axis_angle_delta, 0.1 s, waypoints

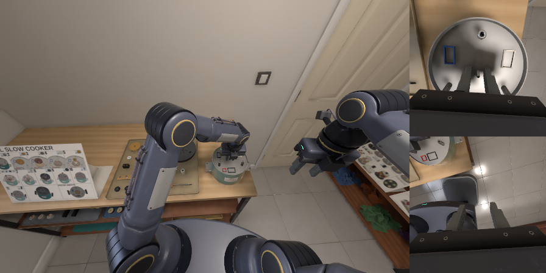R 282 -264 1222, 0 0 -100, 0 -100 0, 48. L 468 -79 982, 14 1 -99, 11 -99 0, 24. Base. Camera 51 7 1593, 67 8 -74, 11 -99 0

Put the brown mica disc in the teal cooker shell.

right position: 0.0 0.0 0.0; rotation: -0.78 -0.51 -0.37 0.1
left position: -0.1 0.0 0.9; rotation: -0.99 0.05 0.13 0.3
base: 0.0 -0.1 0.0
